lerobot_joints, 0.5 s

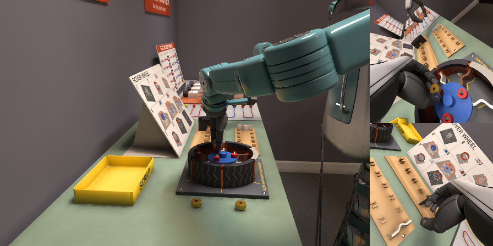R joints -12 47 19 125 57 -72 -5, 381 -374 108, 0 0 -100, 94 34 0, 24, tips 15 27 124, 24 66 125, 6 66 125. L joints 75 30 -91 95 84 -46 -21, 449 26 80, 0 1 -100, -15 99 1, 16, tips 14 -32 124, 25 -63 125, 6 -63 124. Torso joints 340. Base. Camera 421 888 387, 13 -95 -27, -99 -13 -2
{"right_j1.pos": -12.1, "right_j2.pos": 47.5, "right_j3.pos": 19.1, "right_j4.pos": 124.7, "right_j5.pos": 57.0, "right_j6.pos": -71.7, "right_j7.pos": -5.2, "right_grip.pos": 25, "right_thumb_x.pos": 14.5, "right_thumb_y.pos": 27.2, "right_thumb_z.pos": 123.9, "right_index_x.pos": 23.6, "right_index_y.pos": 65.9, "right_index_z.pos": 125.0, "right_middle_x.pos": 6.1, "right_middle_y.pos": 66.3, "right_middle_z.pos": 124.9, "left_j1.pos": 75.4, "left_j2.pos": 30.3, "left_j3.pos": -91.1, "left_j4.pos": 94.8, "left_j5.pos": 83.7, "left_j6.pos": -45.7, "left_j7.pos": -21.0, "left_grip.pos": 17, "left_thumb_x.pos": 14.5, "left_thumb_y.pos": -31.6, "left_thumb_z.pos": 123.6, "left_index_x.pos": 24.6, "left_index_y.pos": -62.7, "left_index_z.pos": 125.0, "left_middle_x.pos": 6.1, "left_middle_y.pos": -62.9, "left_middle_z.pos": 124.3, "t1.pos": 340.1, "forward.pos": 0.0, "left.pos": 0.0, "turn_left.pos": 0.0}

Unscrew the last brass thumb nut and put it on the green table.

{"right_j1.pos": -12.1, "right_j2.pos": 47.5, "right_j3.pos": 19.1, "right_j4.pos": 124.7, "right_j5.pos": 56.9, "right_j6.pos": -71.7, "right_j7.pos": -5.3, "right_grip.pos": 25, "right_thumb_x.pos": 14.6, "right_thumb_y.pos": 27.0, "right_thumb_z.pos": 124.0, "right_index_x.pos": 23.6, "right_index_y.pos": 66.2, "right_index_z.pos": 125.0, "right_middle_x.pos": 6.1, "right_middle_y.pos": 66.2, "right_middle_z.pos": 124.8, "left_j1.pos": 66.1, "left_j2.pos": 28.4, "left_j3.pos": -85.8, "left_j4.pos": 110.7, "left_j5.pos": 31.6, "left_j6.pos": -68.6, "left_j7.pos": 58.6, "left_grip.pos": 1, "left_thumb_x.pos": 17.2, "left_thumb_y.pos": -49.3, "left_thumb_z.pos": 117.6, "left_index_x.pos": 22.2, "left_index_y.pos": -53.6, "left_index_z.pos": 122.1, "left_middle_x.pos": 5.9, "left_middle_y.pos": -56.2, "left_middle_z.pos": 121.5, "t1.pos": 340.1, "forward.pos": 0.1, "left.pos": 0.0, "turn_left.pos": 0.0}
